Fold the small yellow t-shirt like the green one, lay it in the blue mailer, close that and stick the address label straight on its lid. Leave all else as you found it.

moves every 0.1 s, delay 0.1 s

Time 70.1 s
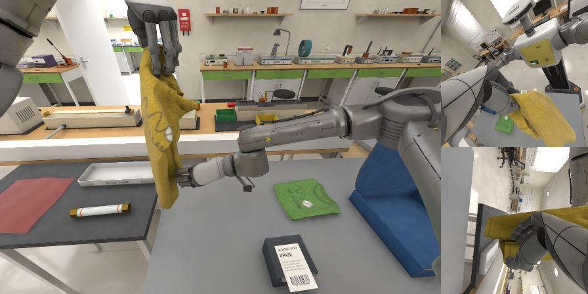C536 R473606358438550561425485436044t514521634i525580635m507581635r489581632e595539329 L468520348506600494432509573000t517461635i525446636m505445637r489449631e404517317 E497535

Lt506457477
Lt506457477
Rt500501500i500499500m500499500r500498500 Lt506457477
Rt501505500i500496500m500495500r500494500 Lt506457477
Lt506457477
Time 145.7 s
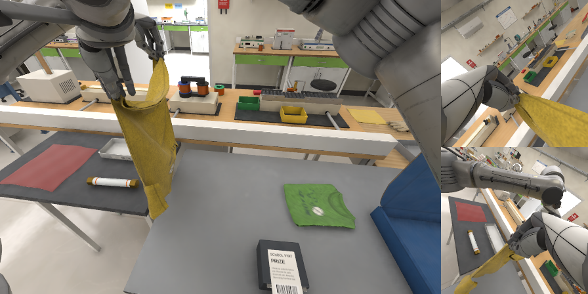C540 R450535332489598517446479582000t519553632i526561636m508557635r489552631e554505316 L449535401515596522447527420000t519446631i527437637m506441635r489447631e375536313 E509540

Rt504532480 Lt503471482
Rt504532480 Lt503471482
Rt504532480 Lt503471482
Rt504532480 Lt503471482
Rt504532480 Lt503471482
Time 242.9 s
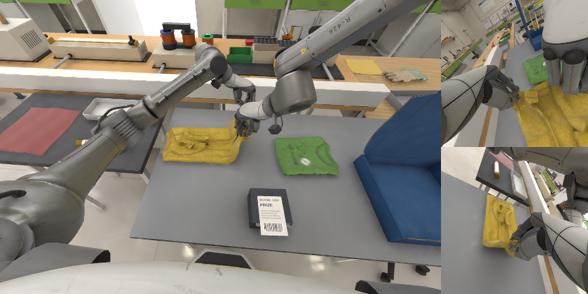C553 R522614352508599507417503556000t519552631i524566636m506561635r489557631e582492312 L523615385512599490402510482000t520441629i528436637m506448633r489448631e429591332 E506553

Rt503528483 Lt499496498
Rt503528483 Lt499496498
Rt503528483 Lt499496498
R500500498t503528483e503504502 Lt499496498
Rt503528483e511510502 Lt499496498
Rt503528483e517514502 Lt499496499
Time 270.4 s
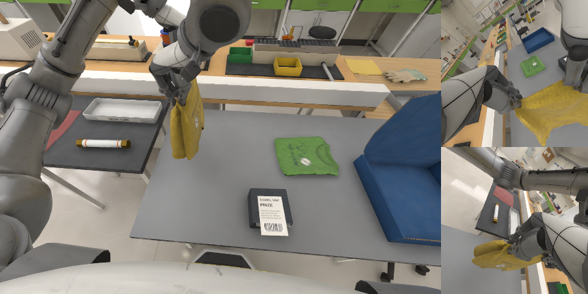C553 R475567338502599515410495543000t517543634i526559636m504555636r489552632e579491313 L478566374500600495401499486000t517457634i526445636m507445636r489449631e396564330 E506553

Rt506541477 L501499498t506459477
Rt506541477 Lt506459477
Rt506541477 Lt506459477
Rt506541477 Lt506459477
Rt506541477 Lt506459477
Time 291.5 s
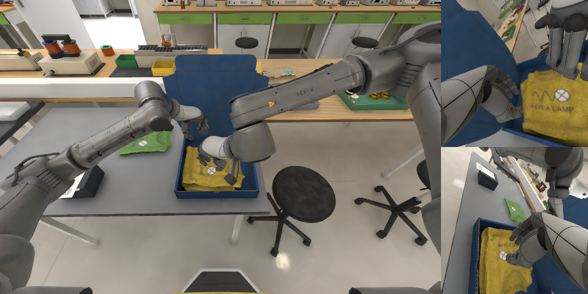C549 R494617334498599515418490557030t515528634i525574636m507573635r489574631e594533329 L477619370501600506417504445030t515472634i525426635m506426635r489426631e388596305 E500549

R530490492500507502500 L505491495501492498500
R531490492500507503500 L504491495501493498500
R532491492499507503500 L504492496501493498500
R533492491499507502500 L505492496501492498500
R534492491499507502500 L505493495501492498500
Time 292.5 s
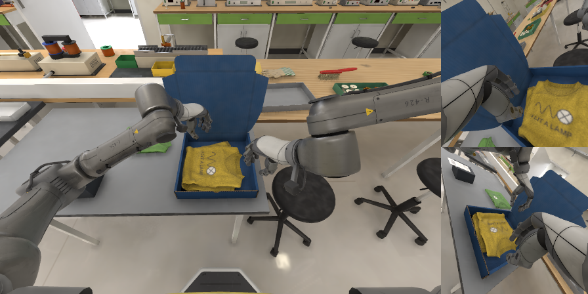C549 R528609326492599514437484576030t515528634i525574636m507573635r489574631e630530303 L482612367507599510436512424030t515472634i525426635m506426635r489426631e392602305 E500549

R517499496500503501500e527562465 L502499497500497499500e502502500
R516499496500503501500e520556466 L501499498500497500500
R515499495500503501500e516549467 L501499498500497500500
R515499495500503501500e511542469 L501499498501497499500
R511500496e505530478
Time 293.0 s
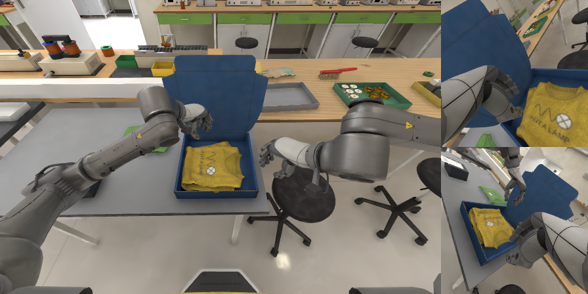C549 R538608324491599514442483580030t515528634i525574636m507573635r489574631e643559283 L483611366507599511441513420030t515472634i525426635m506426635r489426631e393604305 E500549

Re502514491
L499499499
hold
R499499499
hold
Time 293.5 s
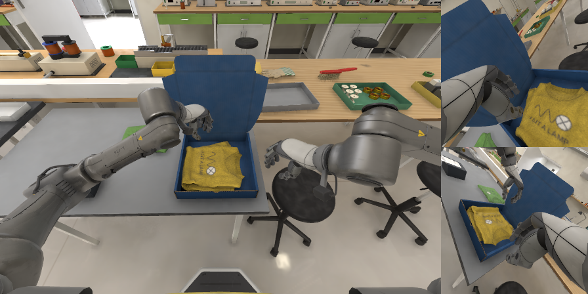C549 R541608324490599514443483581030t515528634i525574636m507573635r489574631e645567277 L483611366508599512443514419030t515472634i525426635m506426635r489426631e394605304 E500549

hold
R498499499e498511501 L498499499
Re497512501
R498499499 L498499499
hold
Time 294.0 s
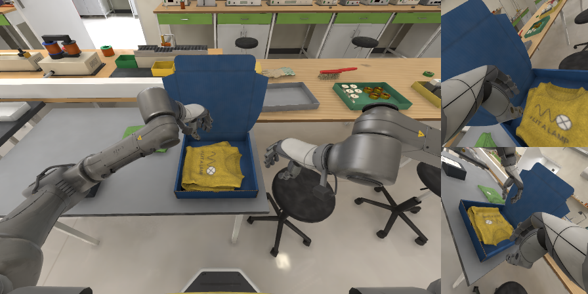C549 R541608323490599514443483581030t515528634i525574636m507573635r489574631e645569277 L483611366508599512443514419030t515472634i525426635m506426635r489426631e393605304 E500549

hold
L503501499499498500500t500503500i500497500m500497500r500497500
L506504500499495500500t499506500i500494500m500494500r500493500
L510506501499492501500t499509500i500491500m500491500r500490500
L512509502498491501500t498511500i500489500m500490500r500489500
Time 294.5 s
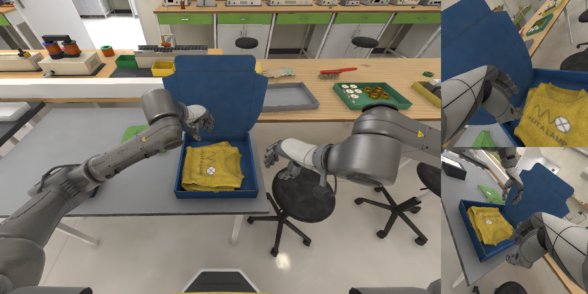C549 R540608323490599514443483581030t515528634i525574636m507573635r489574631e645569278 L484613366507599511447513416038t514476634i525422635m506422635r489422631e395605305 E500549

L514511503497489501500t498511500i500489500m500489500r500489500
L514513503497488501500t498511500i500489500m500489500r500489500
L514514503498488502500t498511500i500489500m500489500r500489500
L513515504498487502500t498511500i500489500m500489500r500489500
L513515504498487501500t498511500i500489500m500489500r500489500
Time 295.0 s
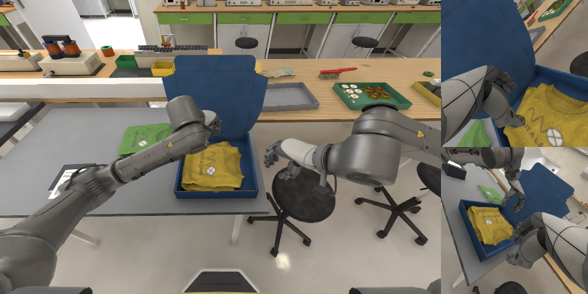C549 R540608323491599514443483581030t515528634i525574636m507573635r489574631e645569278 L492620368503600507466507406072t511493634i525405635m506405635r489404631e408610308 E500549

L512515504498488501500t498509500i500491500m500490500r500491500
L510516504498489501500m500494500
L509517505498491501500
L509518506498492500500
L509518506498493500500
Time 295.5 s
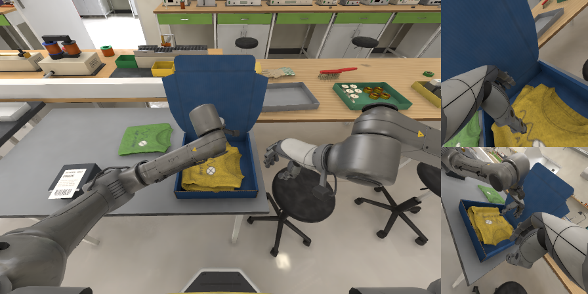C549 R540608323490599514443483581030t515528634i525574636m507573635r489574631e644569278 L498629371500600502486502401094t510504634i525394635m506394635r488394631e420614309 E500549

L508519506498493500500
L507520506498493500500
L505520504498494500500
L502520503499496500500e506503498
L501519502500498500500e502503497
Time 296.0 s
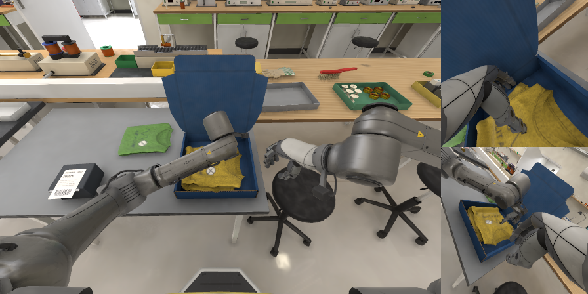C549 R540608323490599514443483581030t515528634i525574636m507573635r489574631e644569278 L502641375500600497499497400094t510504634i525394635m506394635r488394631e428617308 E500549

L499517501e501503496
L499513500e500503497
L499509499
L499505499
hold
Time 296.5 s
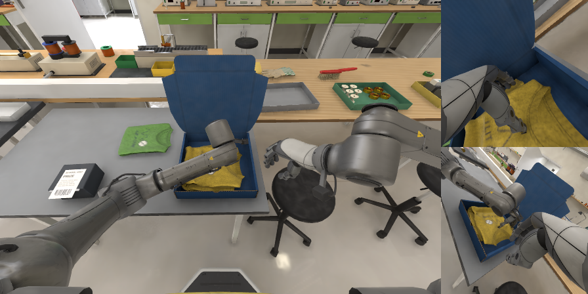C549 R540608323490599514443483581030t515528634i525574636m507573635r489574631e644569278 L502649375500600497500497400094t510504634i525394635m506394635r488394631e429619306 E500549

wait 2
L499500499
L499503499
L499503499
Lt500500499
L500499498t500498500i500503500m500502500r500502500
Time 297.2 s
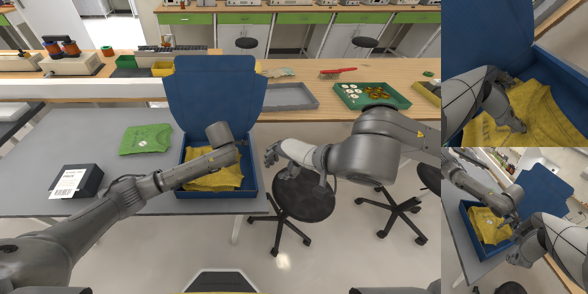C549 R540608323490599514443483581030t515528634i525574636m507573635r489574631e644569278 L502650375500600497500497400094t510504634i525394635m506394635r488394631e429619306 E500549

L501499497t500487501i500508501m500504500r500505500
L501499496t501470501i499517501m500510500r500507500
L501500496t503455496i499525500m500515499r500506500
L501500497t502459493i499523499m500515499r500506500
L501501497t502470490i499522496m500518498r500507500
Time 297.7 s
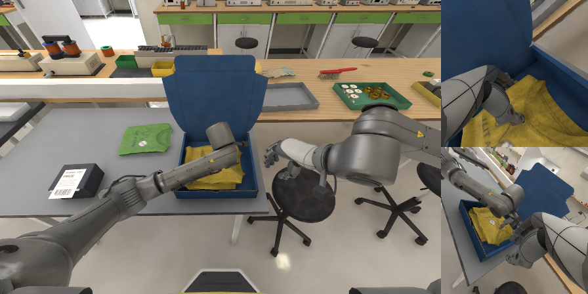C549 R540608323490599514443483581030t515528634i525574636m507573635r489574631e644569278 L503650374500600497500497400057t513480635i524411636m506404635r489400631e429620305 E500549

L501501497t499488495i500511497m500511499
L501499496t495512502i501495500m500500501r500502500
L501499496t495521505i501492501m500500501r500510500
L501499496t495527505i501488501m500496501r500507500
L501499496t497517503i501497501m500502501r500510500
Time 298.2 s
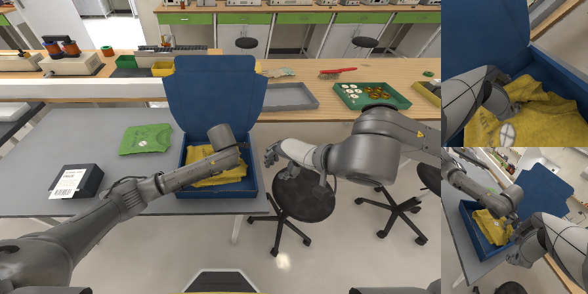C549 R540608323490599514443483581030t515528634i525574636m507573635r489574631e644569278 L504650373500600497500497400031t516466631i524422635m506416635r489408631e430620305 E500549

L501499496t497515501i500495500m500498500r500502500
L501499496i500499500m500499500
L501499496t498510500i500495500m500495500r500496500
L501500496t499504500i500498500m500498500r500498500
L501501496
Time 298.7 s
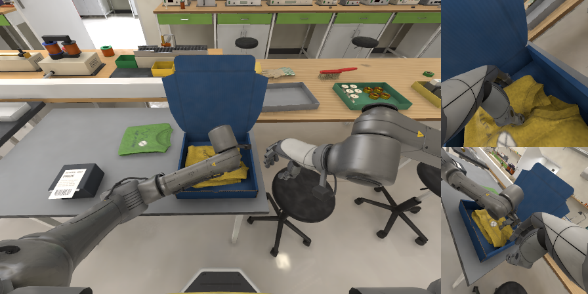C549 R540608323490599514443483581030t515528634i525574636m507573635r489574631e644569278 L505650371500600497500497400057t512489634i525415635m506415635r489414631e430621304 E500549

L500501497t501492500i500504500m500503500r500503500
Lt502478497i499511499m500506499r500507500
Lt503465493i499518497m500510498r500506500
Lt503469492i499518496m500511498r500507500
Lt500486497i500510498m500508499r500507500
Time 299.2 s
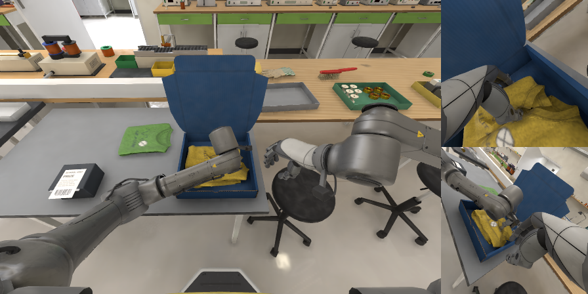C549 R540608323490599514443483581030t515528634i525574636m507573635r489574631e644569278 L506650370500600497500497400034t515471632i524424634m506419634r489418631e430621304 E500549

Lt498502502i500503501m500505501r500510500
Lt497506503i500501501r500509500
Lt498506502i500501501m500502501r500507500
Lt498504502m500502501r500506500
Lt499503501
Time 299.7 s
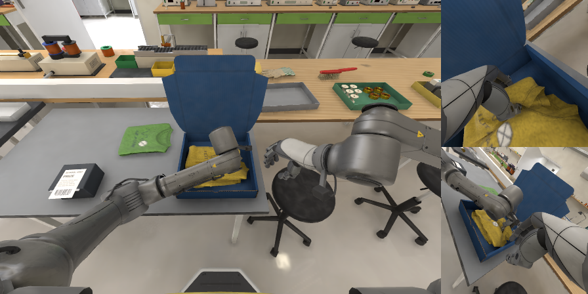C549 R540608323490599514443483581030t515528634i525574636m507573635r489574631e644569278 L505650370500600497500497400020t516465632i524431634m506428634r489429632e430621304 E500549

Lt499502501
Li500501501m500501500r500503500
Lt499502501i501499501r500501500
L499500498t499507501i501493501m500494501r500494500
L498500498t499504500i500496500m500497500
L497499498t499506500i500493500m500494500r500490499
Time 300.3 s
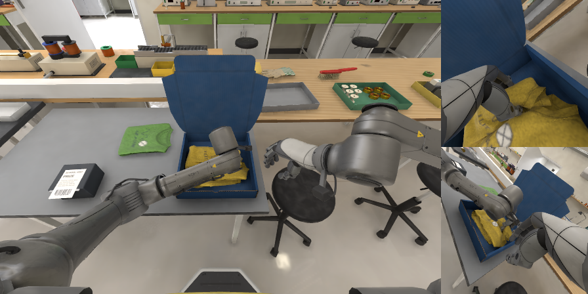C549 R540608323490599514443483581030t515528634i525574636m507573635r489574631e644569278 L505650370500600497500497400028t515471634i525428635m506427635r489430632e430621304 E500549

L497499498t500501500i500498500m500499500r500496499
L498500498t499505500i500495500m500496500r500495500
L498500498i500498500m500498500r500498500
L498499498t499508500i500494500m500494500r500495500
L498499498t499505500i500497500m500497500r500498500
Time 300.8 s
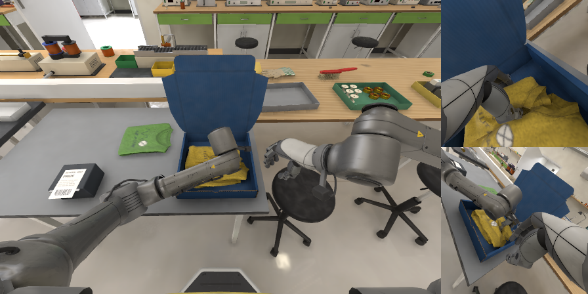C549 R540608323490599514443483581030t515528634i525574636m507573635r489574631e644569278 L505651370500600497500497400037t514476634i525423635m506422635r489422631e429622303 E500549

L498500498t499507500i500493500m500494500r500496500
L497499498i500496500m500497500
L497499497t499508500i500492500m500493500r500494500
Lt498510500i500490500m500491500r500492500
Lt498513500i500490500m500489500r500490500
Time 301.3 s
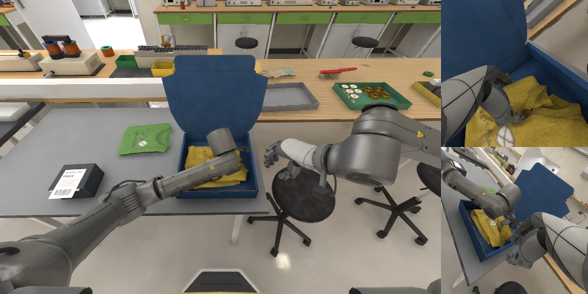C549 R540608323490599514443483581030t515528634i525574636m507573635r489574631e644569278 L504650369500600497500497400054t513485634i525414635m506415635r488415631e429622303 E500549

L499498499t498515499i500488500m500487500r500489500
L499493500t497516498i500487499m500485499r500489500
L499488500t498513499i500492500m500490500
L499482500t500501500i500499500m500498500
L498478499t501494501m500503501
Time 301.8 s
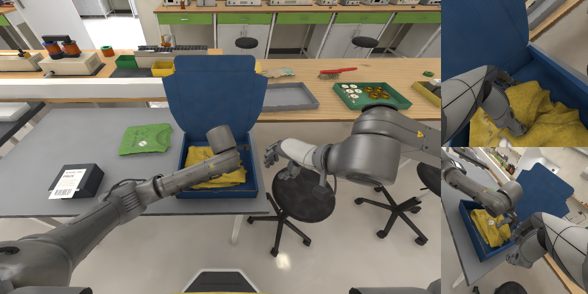C549 R540608323490599514443483581030t515528634i525574636m507573635r489574631e644569278 L504647369500600497500497400093t509506633i525397635m506396635r488400631e429622303 E500549

L497475498501501500500t501492501i500503500
L495474499502503500500m500502500
L493473498503507500500e488489509
L490473497504509500500
L487475496504510499500
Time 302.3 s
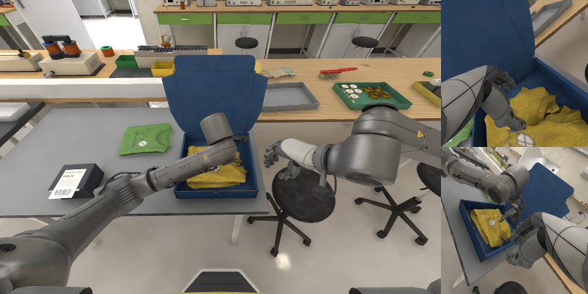C549 R540608323490599514443483581030t515528634i525574636m507573635r489574631e644569278 L501633369500600501493501400082t511498634i525400635m506400635r488400631e426618307 E500549

L486476497504510499500
L485476497504510499500
L485476496504510499500
L484477495503511499500
L483479495503511499500
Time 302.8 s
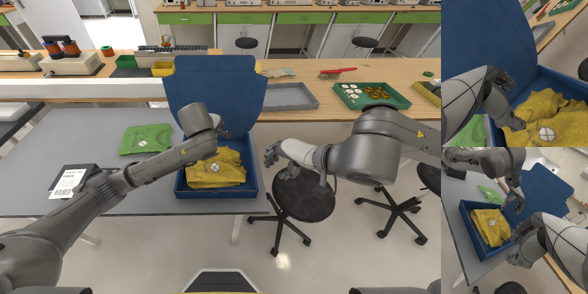C549 R540608323490599514443483581030t515528634i525574636m507573635r489574631e644569278 L494620367503600509474510404082t511498634i525400635m506400635r488400631e415614308 E500549

L483481496502509499500
L485484496502508499500
L488488497502506499500
L491492498501504499500
hold
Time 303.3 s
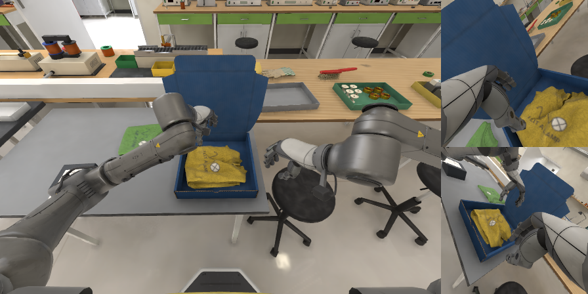C549 R540608323490599514443483581030t515528634i525574636m507573635r489574631e645569278 L487612366506599513459514410082t511498634i525400635m506400635r488400631e403609306 E500549

hold
hold
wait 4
R498500500t501504500i500495500m500497500r500497500 L502501500500502500500t500497500i500504500m500503500r500503500
R496502502499500499500t501506500i500493500m500495500r500495500 L505502500500505500500t501495500i500506500m500505500r500505500
R494504505499500497500i500493499m500495500r500495500 L508503501501507500500i500506500m500505500
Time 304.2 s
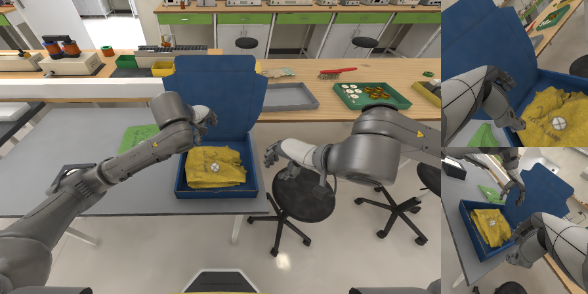C549 R540608324490599514443483581029t515528634i525573636m507573635r489574631e644570278 L487612366506599513458514411081t511498634i525401635m506401635r488400631e402609306 E500549

R492506507499499497500t501505500i500492499m500495500r500495500 L510503501501509500500t501495500i500506500m500505500r500505500
R491507508499499496500t501504500i500493500m500495500r500495500 L513505501500511500500t501495500i500506500m500505500r500505500e500494505
R490508508499499496500t501504500m500495500r500495500 L514506501500512501500t501495500i500506500m500505500r500505500
R490509508498499496500t501504500i500495500m500494500r500495500 L514506502501512500500t501495500i500505500m500505500r500505500
R490509507498499496500t501504500i500493500m500494500r500495500 L513507502501512500500t501495500i500505500m500505500r500505500
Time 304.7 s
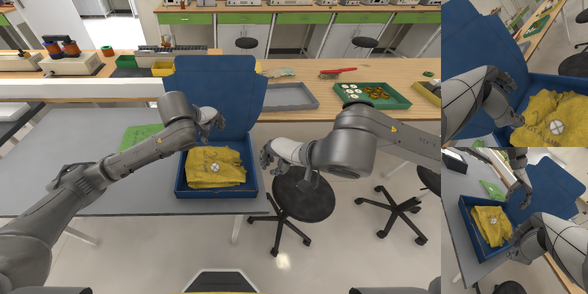C549 R537612328496599512441488580011t516536634i525562636m507565636r489565631e639575286 L494615367507599512442514420064t512490634i525411635m506409635r489408631e403607308 E500549

R490509507499499496500t501504500m500494500r500495500 L513508501501512500500t501496500i500505500m500505500r500505500
R490509506499499496500t501505500m500494500r500495500 L513508501501512500500t501496500i500505500m500505500r500505500
R491509507499499496500t501504500i499498499r500495500 L512508501501513499500t501496500i500505500m500505500r500505500
R490510506498499496500t501504500 L511508501500513499500t501496500i500504500m500505500r500505500
R490510506498499496500t500504499i499497499m500498499 L510509501500512499500t501496500i500504500m500505500r500505500
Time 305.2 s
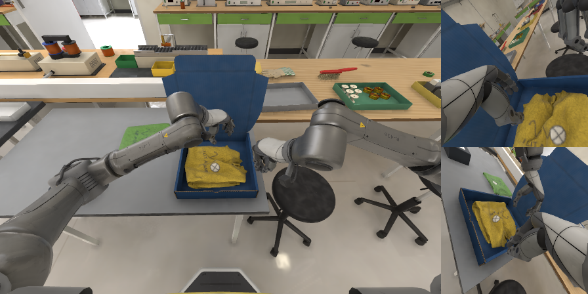C549 R532618332504600508439496579000t517543635i525555636m507556636r489558632e631579295 L501619369509599511424514436050t513483634i525419635m506416635r489416631e404605310 E500549

R490511505498499496500t502517493i498490496m499495497 L510510501501511499500t501496500i500504500m500505500r500505500
R489511505498500495500t502521490i497487494m499493496 L511510501501510498500t501496500i500504500m500505500r500505500
R488511506498500495500t501512495i498492496m500496498 L511510502501510497500t501496500i500504500m500505500r500505500
R487512505498499496500t500501500i499497499m500500501 L510512502501510497500i500504500m500505500r500505500
R488512505498499496500t500499500i500498499m500501501 L510513501501510498500t500497500i500504500m500505500r500505500
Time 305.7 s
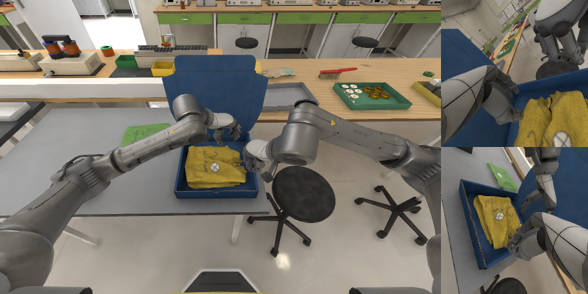C549 R527624335512599503438505579000t518547633i525555636m506553634r489556632e622583303 L508625370513599510413516454037t514477634i525425635m506424635r489424631e406604312 E500549

R489512505498500496500 L509513501502511498500t500497500i500504500m500505500r500505500
R489513504498500496500 L509513501502511497500t501496500i500504500m500505500r500505500
R490513503498499496500 L507513501501510497500i500504500m500505500r500505500
R492513503498499496500e486509506 L506513500501510498500t501496500i500504500m500505500r500505500
R495514502498499496500 L505514500501509498500i500504500m500505500r500505500
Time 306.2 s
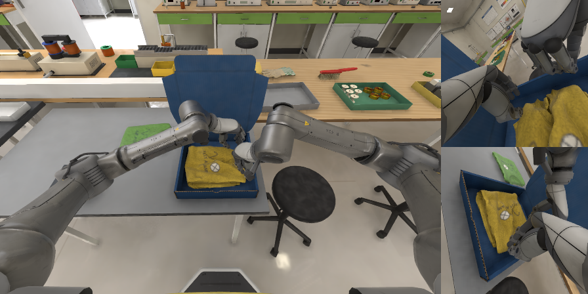C549 R521632338520598499438513577000t518544633i525555635m506554635r489556632e613587309 L513633371519598509406521473025t515473634i525431635m506432635r489432631e408603313 E500549

R497514501498500497500 L504514500500507498500t501496500i500504500m500505500r500505500
R499514501 L503513499500504499500i500504500m500505500r500505500
R500515500 L502514499t501496500i500504500m500505500r500505500
R500516499t500502500 L502515498t501496501i500504500m500505500r500505500
R500515499t500503500i499497500 L502514499i500505500m500505500r500506500
